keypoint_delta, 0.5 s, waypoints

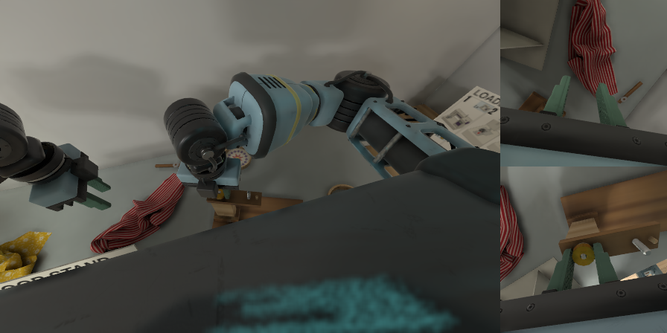R -75 377 167, 0 100 1, 100 0 -8, 29. L -341 362 152, 0 100 1, -43 0 90, 38. Base. Head -16 57. Camera 579, 0 84 54, 100 0 0

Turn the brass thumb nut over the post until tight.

R500499500500501463500500538 L500500500500499500500499499 B500500500
